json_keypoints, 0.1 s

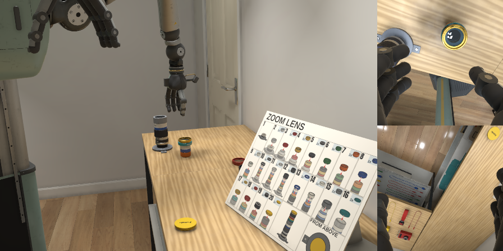R 516 44 1348, 0 0 -100, 0 100 0, 126, tips 0 -75 145, 23 74 147, 0 74 147, -23 74 147. L -3 681 1043, -1 0 -100, 96 -29 -1, 72, tips 0 46 144, 23 -44 146, 0 -44 146, -23 -44 146. Base. Camera 1231 -271 1363, -75 61 -24, 64 77 -5
{"right": {"points": [516.1, 44.1, 1467.5, 515.6, -29.0, 1347.6, 515.8, 117.1, 1347.5], "thumb": [0.0, -75.3, 145.1], "index": [23.0, 73.6, 146.7], "middle": [0.0, 73.6, 146.7], "ring": [-23.0, 73.6, 146.7]}, "left": {"points": [-1.2, 681.4, 1162.5, 41.1, 667.9, 1041.9, -46.8, 694.8, 1043.1], "thumb": [0.0, 45.7, 144.5], "index": [23.0, -44.2, 146.3], "middle": [0.0, -44.0, 146.3], "ring": [-23.0, -44.1, 146.0]}, "base": [0.0, 0.0, 0.000]}

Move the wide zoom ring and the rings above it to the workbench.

{"right": {"points": [514.7, 45.6, 1468.1, 514.3, -27.6, 1348.3, 514.4, 118.5, 1348.0]}, "left": {"points": [-50.5, 681.6, 1164.4, -6.4, 667.8, 1044.4, -95.0, 695.0, 1044.5], "thumb": [0.0, 46.1, 144.5], "index": [23.0, -44.6, 146.3], "middle": [0.0, -44.4, 146.3], "ring": [-23.0, -44.5, 146.1]}, "base": [0.1, 0.1, 0.000]}
